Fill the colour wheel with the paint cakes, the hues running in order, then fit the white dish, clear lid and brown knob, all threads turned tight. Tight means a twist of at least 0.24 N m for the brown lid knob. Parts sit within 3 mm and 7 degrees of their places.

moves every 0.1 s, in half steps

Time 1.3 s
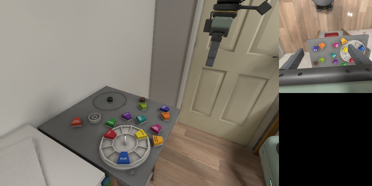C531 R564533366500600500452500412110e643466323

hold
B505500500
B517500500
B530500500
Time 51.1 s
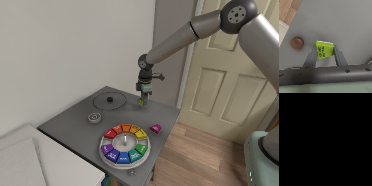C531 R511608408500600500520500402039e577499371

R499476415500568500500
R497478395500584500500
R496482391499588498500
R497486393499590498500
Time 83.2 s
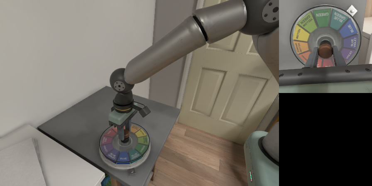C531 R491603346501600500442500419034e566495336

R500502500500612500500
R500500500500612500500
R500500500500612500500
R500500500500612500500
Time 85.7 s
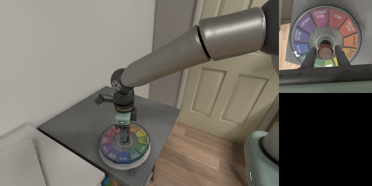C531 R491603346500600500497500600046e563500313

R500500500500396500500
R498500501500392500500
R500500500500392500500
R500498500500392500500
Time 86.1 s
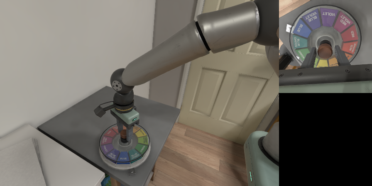C531 R491603346500600500425500566046e564497320

R500500500500392500500
R498500501500392500500
R500500500500392500500
R500500500500392500500
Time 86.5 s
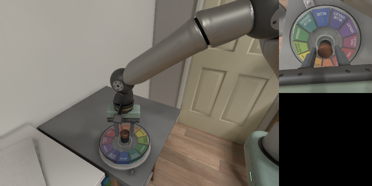C531 R491603346500600500401500489046e565496328

R500500500499392498500
R500500500499392498500
R502500499500394500500
R502500499500392500500
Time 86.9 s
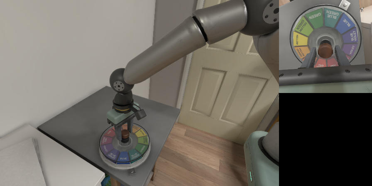C531 R491603346500600500440500420046e566495335

R500500500500392500500
R500500500500392500500
R500500500500392500500
R500502500500394500500
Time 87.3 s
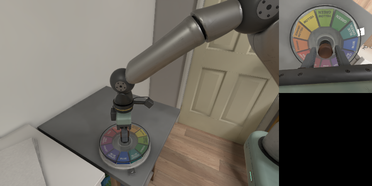C531 R491603346500600500519500402046e567496342

R500502500500394500500
R502500499500392500500
R500500500500392500500
R500500500500392500500
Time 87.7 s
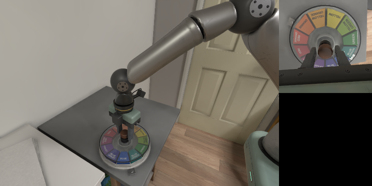C531 R491603346500600500585500448046e568497350

R500500500500392500500
R500500500500392500500
R500500500500392500500
R500500500500394500500
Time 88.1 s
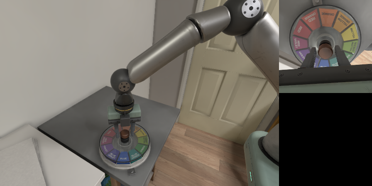C531 R491603346500600500596500528046e569499357

R500500500500394500500
R500500500500392500500
R500500500500402500500
R500500500500424500500
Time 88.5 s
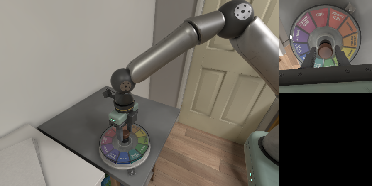C531 R491603346500600500547500588046e569502364

R498500501500450500500
hold
R500500500500496500500
hold
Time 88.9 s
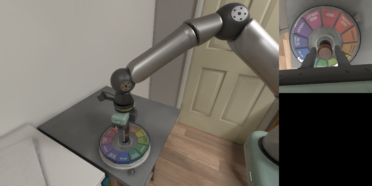C531 R491603346500600500526500596046e569503366

hold
R500502500500500500483
hold
hold
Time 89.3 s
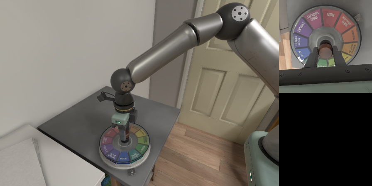C531 R491603346500600500526500597034e569503366

R500500500
R500500500500516500500
R500500500500542500493
R500500500500570500500
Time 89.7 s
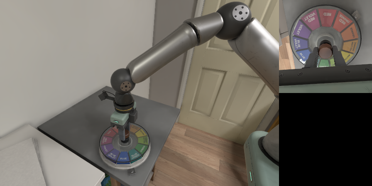C531 R491603346500600500535500594034e569503365

R500500500500592500504
R500500500500602500500
R500500500500608500500
R500500500500608500500
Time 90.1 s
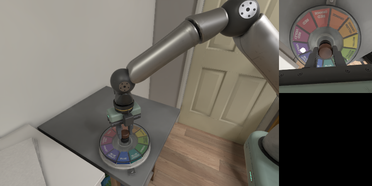C531 R491603346500600500592500539034e569499358

R500500500500608500500
R500500500500608500500
R500500500500608500500
R500500500500608500500
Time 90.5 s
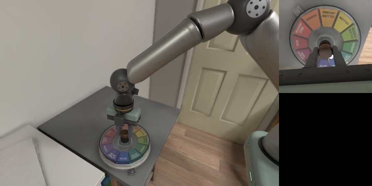C531 R491603346500600500591500458034e568497350

R500500500500608500500
R500500500500608500500
R500500500500608500500
R500500500500608500500
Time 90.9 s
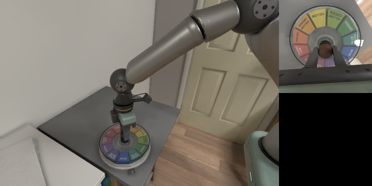C531 R491603346501600500540500408034e567496343

R500498500500608500500
R500498500500608500500
R500498500500608500500
R498498501500608500500
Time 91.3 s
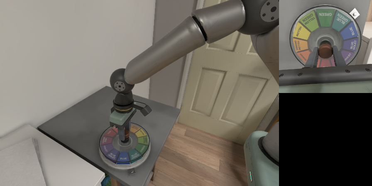C531 R491603346501600500459500409034e566495336

R500498500502608499500
R500498500502606499500
R500498500500606500500
R500498500500608500500
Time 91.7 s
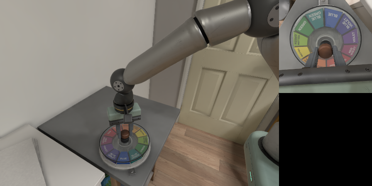C531 R491603346500600499405500468034e565496329

R500498500500608500500
R500498500500608500500
R500498500500608500500
R500498500500608500500
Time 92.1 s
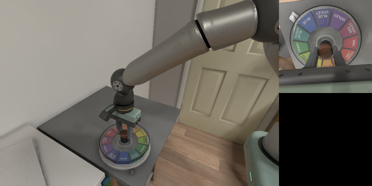C531 R491603346500600499418500557034e564497321

R500498500500608500500
R500498500500608500500
R500498500500608500500
R500498500500596500500
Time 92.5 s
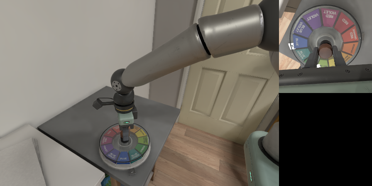C531 R491603346499600500487500599034e563500314

R500498500500576500500
R500498500500550500500
R500498500500522500500
hold
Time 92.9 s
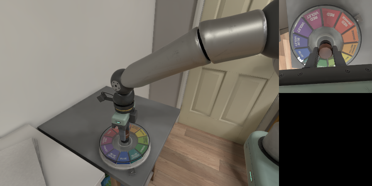C531 R491603346500600500527500596034e562501310

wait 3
R500496500
hold
hold
R500496500500500500512
hold
